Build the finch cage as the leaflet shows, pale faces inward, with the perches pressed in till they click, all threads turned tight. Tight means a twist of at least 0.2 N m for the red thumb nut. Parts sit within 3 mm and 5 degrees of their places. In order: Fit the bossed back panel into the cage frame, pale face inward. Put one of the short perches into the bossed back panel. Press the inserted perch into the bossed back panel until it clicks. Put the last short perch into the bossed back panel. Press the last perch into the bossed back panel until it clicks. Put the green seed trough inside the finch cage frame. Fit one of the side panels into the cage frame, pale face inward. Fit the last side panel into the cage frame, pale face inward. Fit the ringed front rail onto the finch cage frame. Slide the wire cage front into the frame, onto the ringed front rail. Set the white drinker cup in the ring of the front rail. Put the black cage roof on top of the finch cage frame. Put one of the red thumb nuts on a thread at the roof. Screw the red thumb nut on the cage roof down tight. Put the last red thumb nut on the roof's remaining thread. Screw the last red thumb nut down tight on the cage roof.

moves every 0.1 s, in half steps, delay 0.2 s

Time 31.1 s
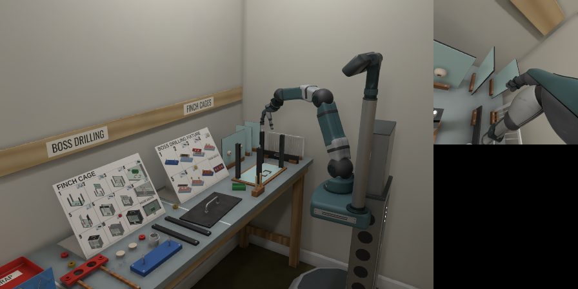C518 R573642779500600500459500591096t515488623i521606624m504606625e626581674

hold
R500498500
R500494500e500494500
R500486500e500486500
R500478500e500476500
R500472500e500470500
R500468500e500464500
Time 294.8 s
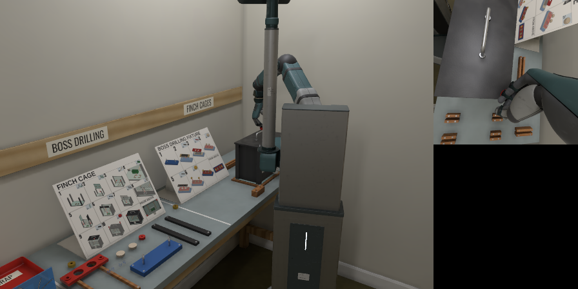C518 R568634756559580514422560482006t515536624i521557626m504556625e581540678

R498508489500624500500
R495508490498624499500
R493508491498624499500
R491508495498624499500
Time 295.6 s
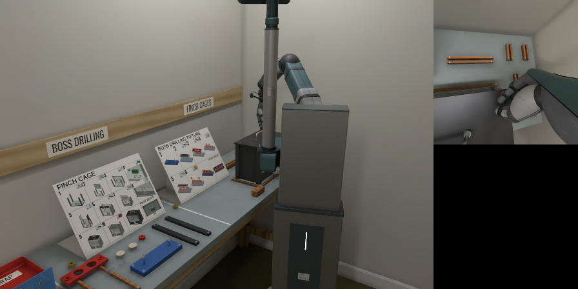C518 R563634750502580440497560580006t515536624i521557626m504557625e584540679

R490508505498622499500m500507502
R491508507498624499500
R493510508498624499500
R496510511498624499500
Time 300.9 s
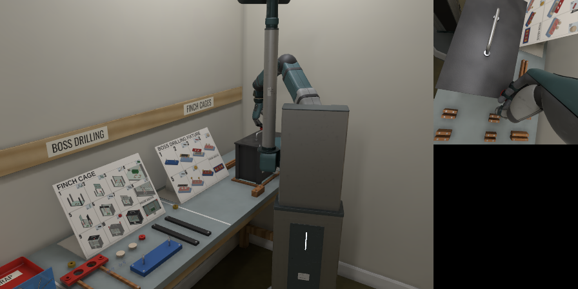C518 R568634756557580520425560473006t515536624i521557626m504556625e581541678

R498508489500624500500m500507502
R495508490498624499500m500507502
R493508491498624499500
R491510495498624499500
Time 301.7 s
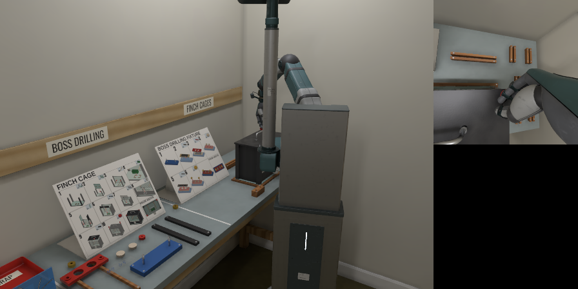C518 R563634750508580441489560579006t515536624i521557626m504557625e584540679

R490510505498624499500
R491510507498624499500
R492510510498624499500
R494510511498624499500
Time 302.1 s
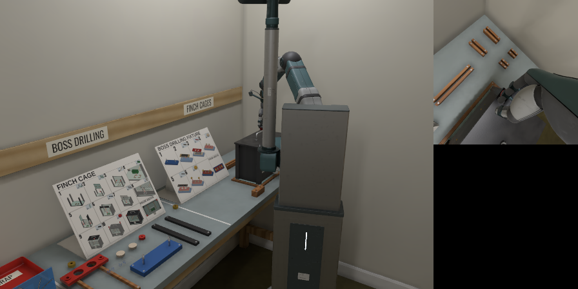C518 R559634752459580456554560559006t515536624i521557626m504557625e585537677

R496510511498624499500
R500510513498624499500m499507503
R502510511500624500500
R505510510500624500500
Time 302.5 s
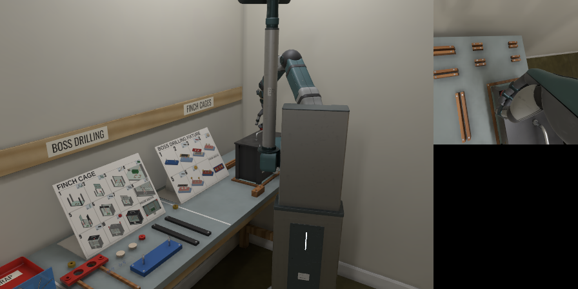C518 R558634756440580504580560495006t515536624i521557626m504557625e585535675

R505508508500614500500
R502498507500574500500
R499490504500522500500
R494490498500458500500m500504501
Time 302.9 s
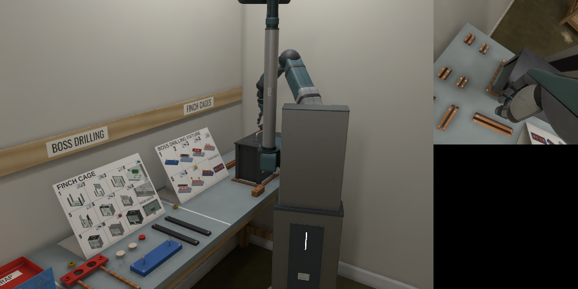C518 R561634759467580550544560433007t515536624i521557626m504558626e583535674

R491492495502408501500m500500499
R493496491502386501500m501495498
R493498489500380500500m500495498
R496500488500378500500m500496499
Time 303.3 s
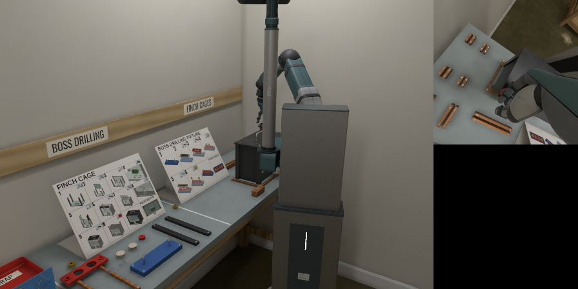C518 R559632759455580539560560447009t515536624i521557626m504563627e583534673

R498500487500378500500
R500500487500378500500
R502500488500380500500
R507500488500380500500
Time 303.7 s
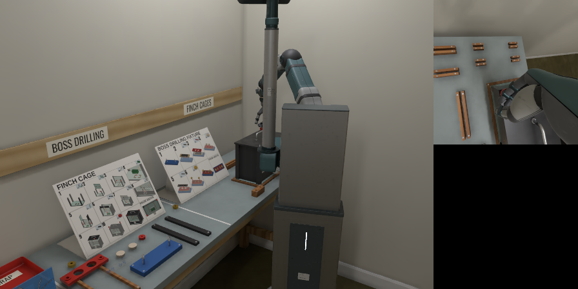C518 R558632754441580490579560513007t515536624i521557626m504558626e585535674

R510500489500380500500
R512500491500378500500
R512500496500378500500
R513500498500378500500
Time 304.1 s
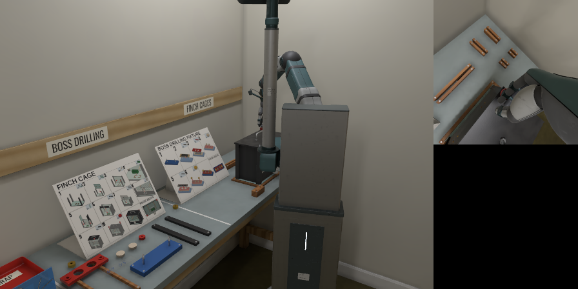C518 R560632750470580447540560569007t515536624i521557626m504558626e585537677

R513500498500380500500
R512500502500380500500
R513500505500378500500
R510500508500378500500
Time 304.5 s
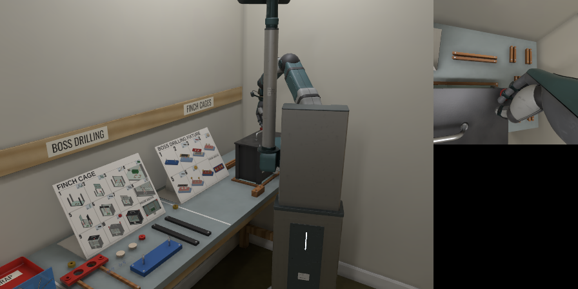C518 R565632750522580444471560574007t515536624i521557626m504558626e584540678

R509500510500378500500
R506500513500378500500
R503500514500380500500
R500500513500378500500
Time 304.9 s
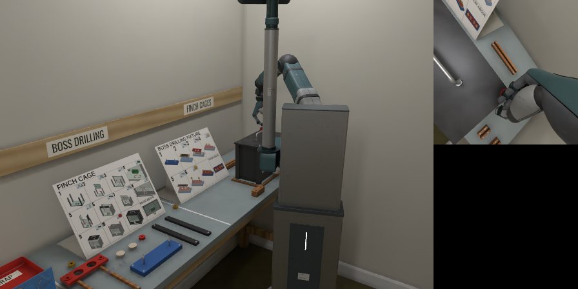C518 R568632753557580482424560524007t515536624i521557626m504558626e582540679

R498500512498380499500
R494500511498378499500
R492500510500378500500
R490498509500378500500
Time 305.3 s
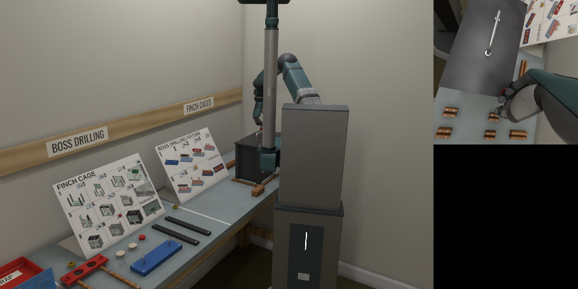C518 R568632757551580532433560457007t515536624i521557626m504558626e581539677

R489502507500388500500
R492512504500428500500
R497522501
R500516500500496500500
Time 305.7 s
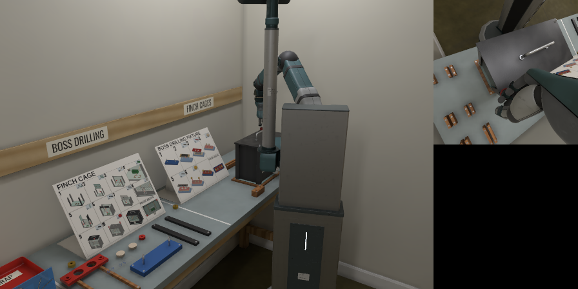C518 R564632760508580560490560421007t515536624i521557626m504558626e582536675

hold
hold
Rm500504502
R501506503500508500500m500505502
R506506500500550500500m500506502
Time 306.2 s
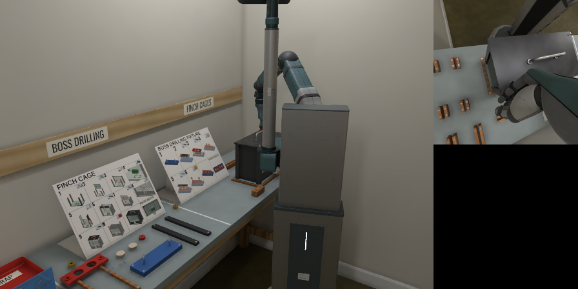C518 R564634760501580560499560420005t515536624i521557626m504554624e582537675

R511506498500596500500
R512506496500618500500m500507502
R511508493500624500500
R510508491500624500500m500507503
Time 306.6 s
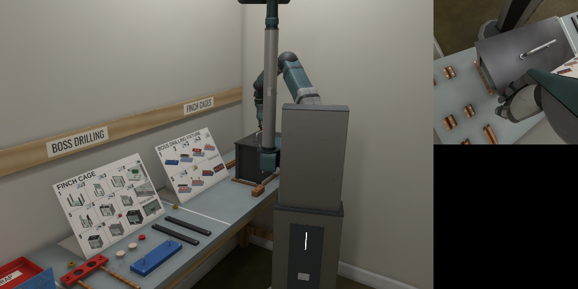C518 R565634759521580556473560425005t515536624i521557626m504555624e581538676

R508508490500624500500
R506508489500624500500
R502508488500624500500m500507503
R500508487500624500500
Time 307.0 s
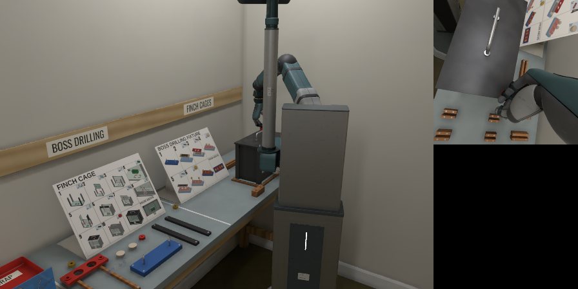C518 R568634756557580520425560473006t515536624i521557626m504556625e581541678

R498508489498624499500
R495508490498624499500
R493510491498624499500
R490508492498624499500
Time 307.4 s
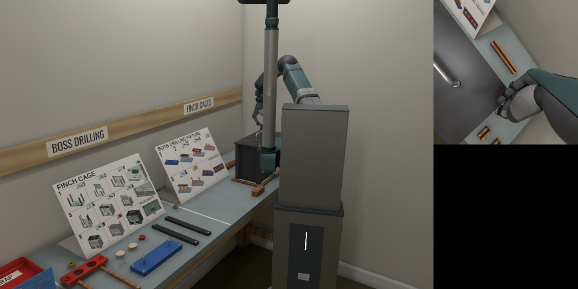C518 R567634752551580469432560542006t515536624i521557626m504557625e582542680

R489508494498624499500
R488508498498624499500
R487508500498624499500m500507502
R489510502498624499500
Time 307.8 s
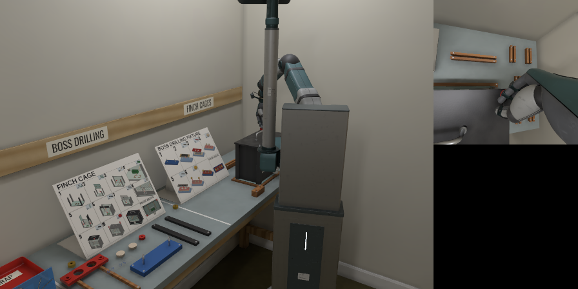C518 R563634750508580441489560579006t515536624i521557626m504557625e584540679

R488510504498624499500
R491510507498624499500
R492510510498624499500
R494510511498622499500
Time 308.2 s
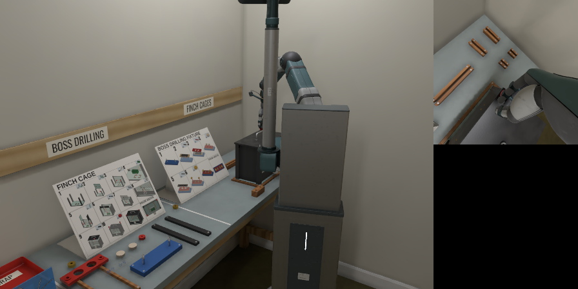C518 R560634752459580456554560559006t515536624i521557626m504557625e585537677

R495510513498624499500
R500510513498624499500m499507503
R502510513500624500500
R504510512500622500500
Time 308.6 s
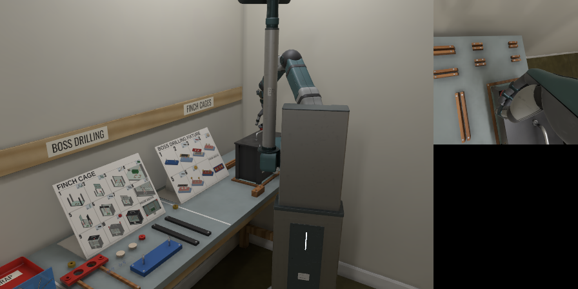C518 R558634756440580504580560495006t515536624i521557626m504557625e585535675

R505508508500616500500
R502498507500574500500
R499490504500522500500m500506502
R494490498502458501500
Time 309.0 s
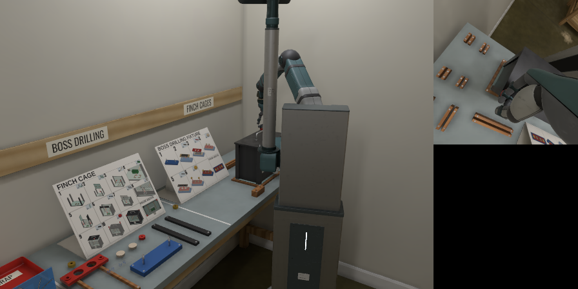C518 R561634759464580548548560436007t515536624i521557626m504558626e583535674

R491492495502408501500m500499500
R493496491500386500500m500495498
R493500491500380500500m500495498
R496500488500378500500m500496498
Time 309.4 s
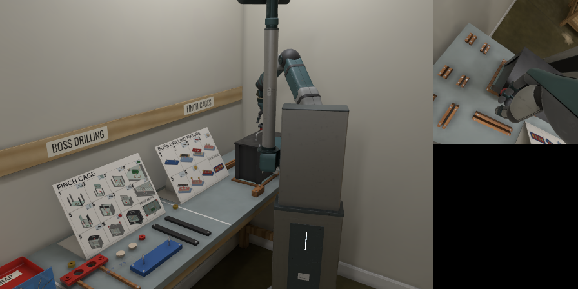C518 R559632759455580539560560448009t515536624i521557626m504563628e583534673

R498500487500378500500
R501500485500380500500
R502500488500380500500
R507500488500378500500
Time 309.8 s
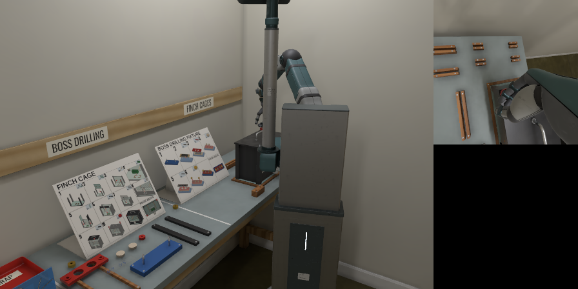C518 R558632754441580489579560513007t515536624i521557626m504558625e585535674

R510500489500378500500
R512500491500378500500
R512500496500378500500
R513500498500378500500
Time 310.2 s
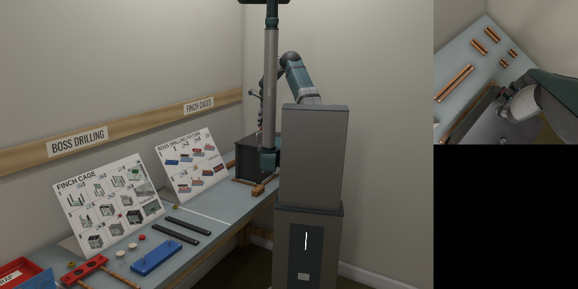C518 R560632750470580447540561569007t515536624i521557626m504558625e585537677

R513498498500380500500
R514500503500380500500
R513500505500378500500
R510500508500378500500
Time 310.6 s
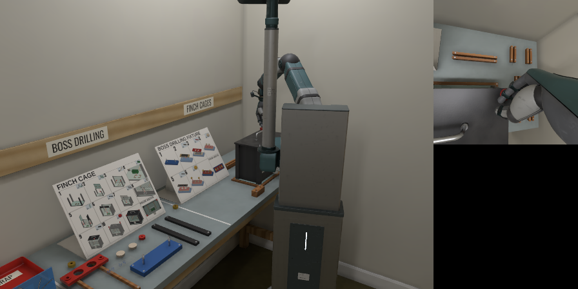C518 R565632750522580444471560574007t515536624i521557626m504558625e584540679

R507500509500380500500
R506500513500380500500
R503500514500380500500
R500500513500378500500
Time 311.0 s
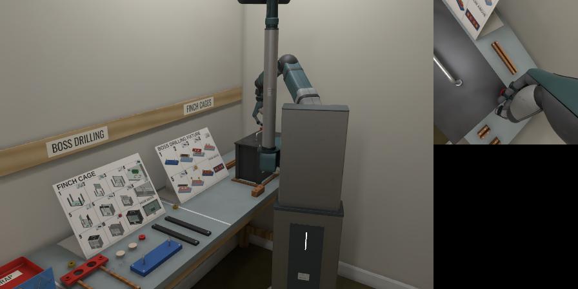C518 R568632753557580481424560525007t515536624i521557626m504558625e582541679

R498500512500378500500
R496500511498378499500
R492500510498378499500
R488500509500378500500
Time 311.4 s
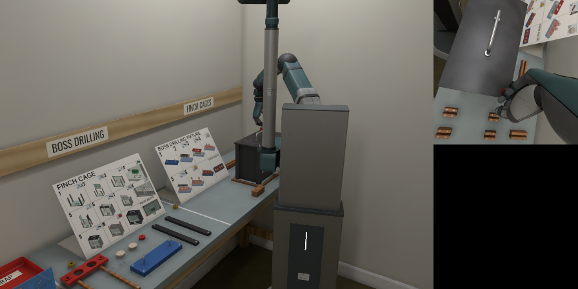C518 R568632757551580533433560457007t515536624i521557626m504558625e581539677

R489502507500388500500
R494510504500430500500
R497520501500472500500
R500516500
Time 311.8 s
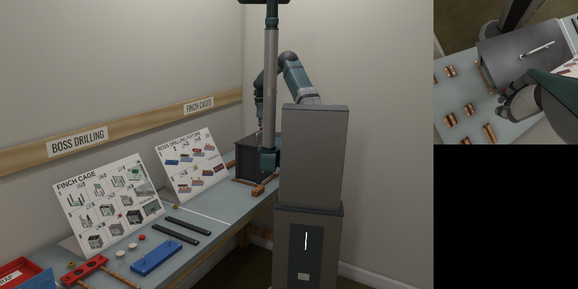C518 R564632760508580559489560421007t515536624i521557626m504558625e582536675

R500508500
hold
Rm500504502
R501506503500510500500m500505503
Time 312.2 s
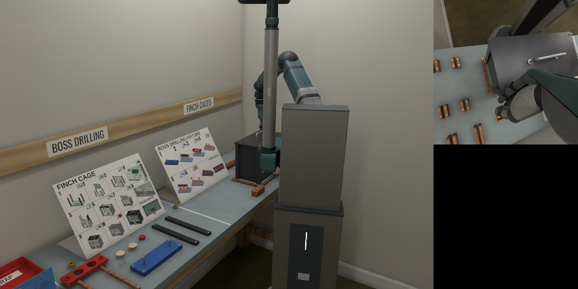C518 R564635760501580560500560420005t515536624i521557626m504554624e582537675

R504506499500550500500m500506503
R510506497500596500500m500507503
R512506496500618500500
R513508494500624500500m500507502
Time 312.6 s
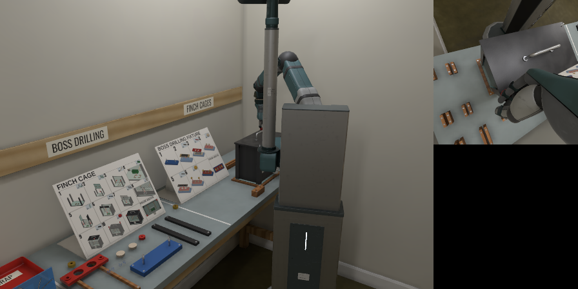C518 R565634760514580558481560422005t515536624i521557626m504555625e581537676

R509508493500624500500
R508508490500624500500
R506508489500622500500m500507503
R502508488500624500500
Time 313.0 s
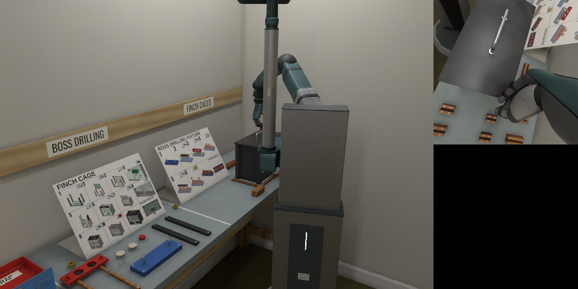C518 R568634757554580526428560465006t515536624i521557626m504556625e581540678

R498508487500624500500m500507503
R498508487498624499500
R496508488498624499500m500507502
R493510491498624499500m500507502
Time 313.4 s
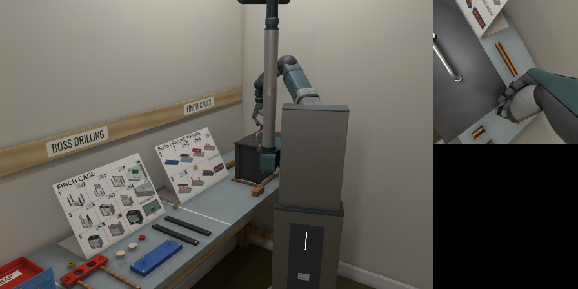C518 R567634752554580475427560534006t515536624i521557626m504557625e582542679

R490510492498624499500
R489508494498624499500
R488508498498624499500
R487510500498624499500
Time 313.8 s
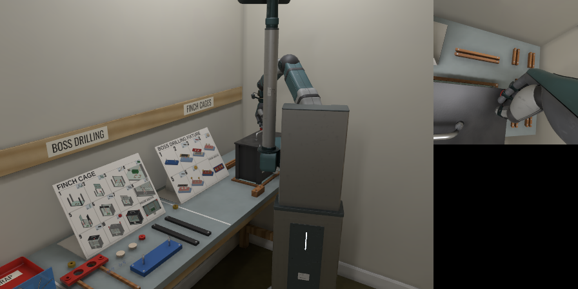C518 R564634750515580442480560578006t515536624i521557626m504557625e584541679

R489510502498624499500
R488510504498624499500
R491510507498624499500
R492510510498622499500m500506503
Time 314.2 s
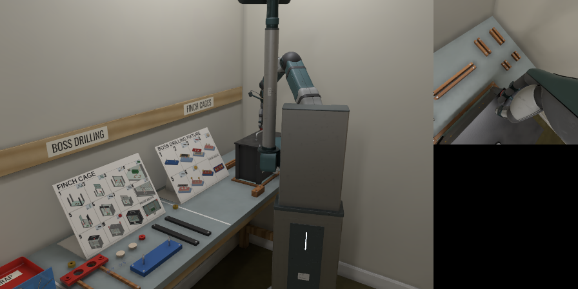C518 R560634751464580453548560564007t515536624i521557626m504558625e585538677

R494510511498622499500
R496510511498624499500
R498510512498624499500m499506502
R500510513500622500500
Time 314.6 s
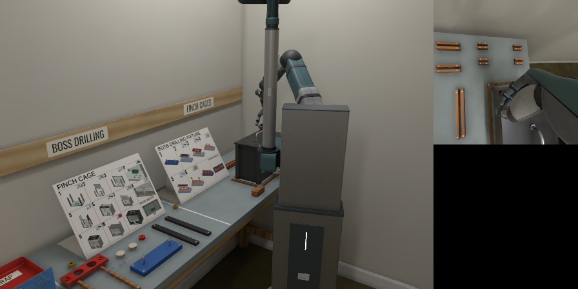C518 R558634755440580498580560504007t515536624i521557626m504558626e585535675

R502510511500622500500
R505508510500616500500m500505502
R502500507500576500500
R499490504500522500500
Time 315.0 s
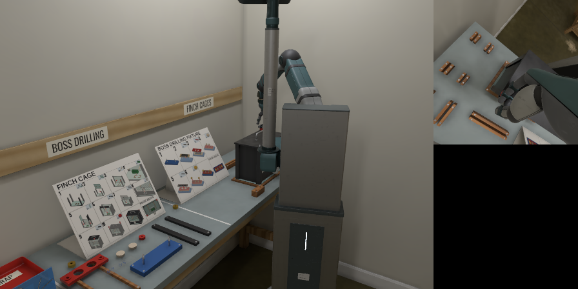C518 R560634759460580544554560441007t515536624i521557626m504558626e583535674

R494490500500458500500
R491492495502408501500m500498499
R493496491502384501500m500496498
R493498489500380500500m500495498
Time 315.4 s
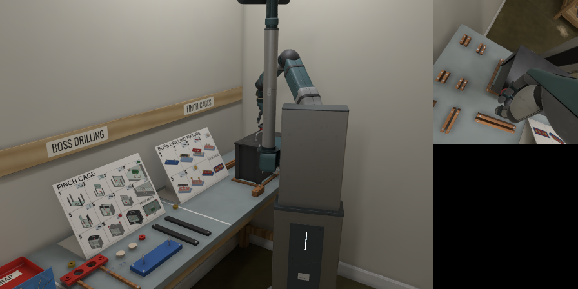C518 R559633759459580543555560441009t515536624i521557626m504563628e583535674

R496500488500380500500
R498502487500378500500
R501500485500378500500
R502500488500380500500
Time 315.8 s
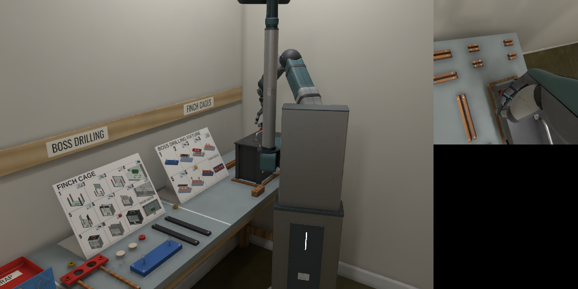C518 R558632755440580496580560504007t515536624i521557626m504558626e585534674

R506500489500380500500
R510500489500378500500
R512500491500378500500
R513500494500380500500
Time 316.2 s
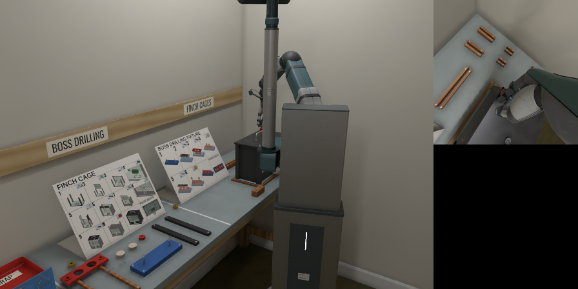C518 R559632751465580451547560564006t515536624i521557626m504557626e585537676

R514500497500378500500
R513500500500378500500
R512500502500380500500
R513500505500378500500
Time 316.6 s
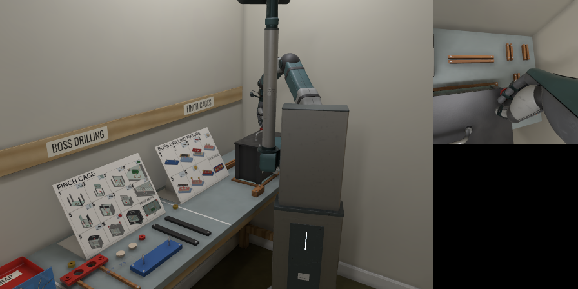C518 R564632749515580442480560577006t515536624i521557626m504557626e584539678

R512500509500378500500
R509500512500378500500
R504500512500378500500
R504500512500380500500
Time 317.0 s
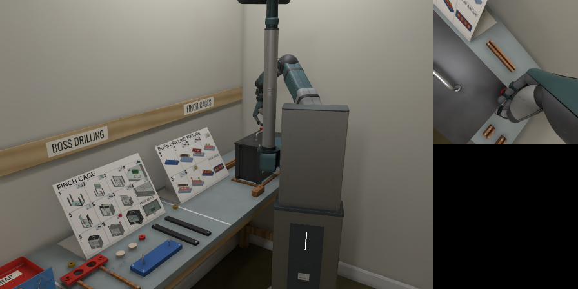C518 R568632752555580475427560533006t515536624i521557626m504557626e583541679

R502498513500378500500
R498500512498378499500
R494500511498380499500
R492500510500380500500
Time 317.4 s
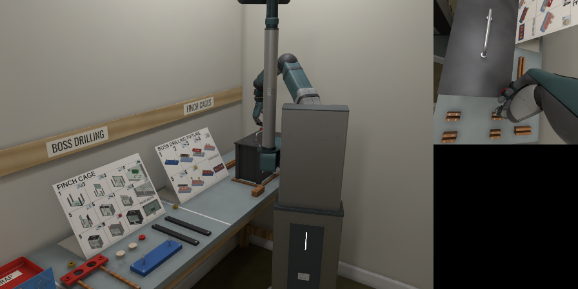C518 R568632757554580527429560464006t515536624i521557626m504557626e581539678

R490500509500378500500
R489502507500386500500
R492512504500428500500
R497520501500472500500
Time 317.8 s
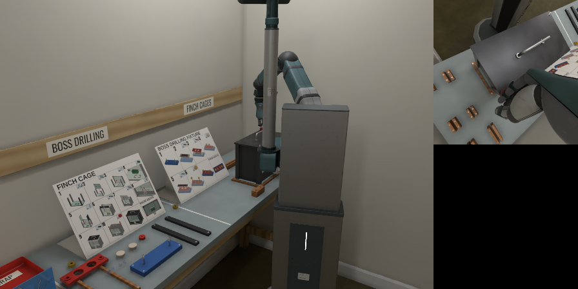C518 R565633760514580558482560422006t515536624i521557626m504557626e581537675

R500516500
hold
Rm500503501
Rm500504501
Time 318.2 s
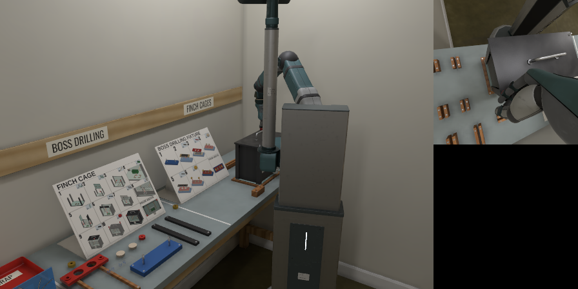C518 R564635760500580560500560420005t515536624i521557626m504554624e582537675

R501506503500510500500m500505502
R506506500500552500500m500506502
R509506499500596500500m500507503
R512506496500618500500
R511508493500624500500m500506503
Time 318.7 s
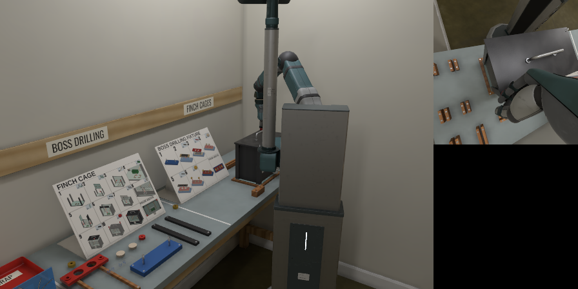C518 R564635760509580559488560421005t515536624i521557626m504554624e581537676

R509510493500624500500
R509510493500624500500m499506502
R508512490500626500500m499506502
R504512489500624500500
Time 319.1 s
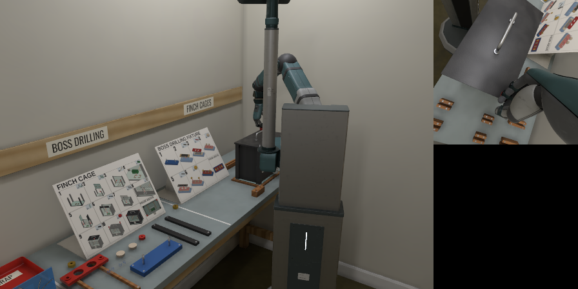C518 R567634757551580532432560457006t515536624i521557626m505556625e581540678

R500512489500626500500
R500514489498626499500m499507503
R497514490498624499500
R497514490498616499500
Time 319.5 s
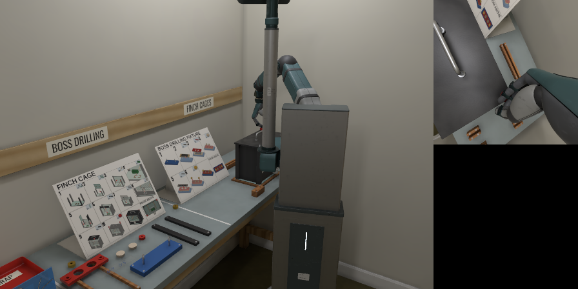C518 R567635753557580481424560526006t515536624i521557626m504556625e582542679

R501514492498576499500m500508503
R505514493496532499500
hold
Rm499508503
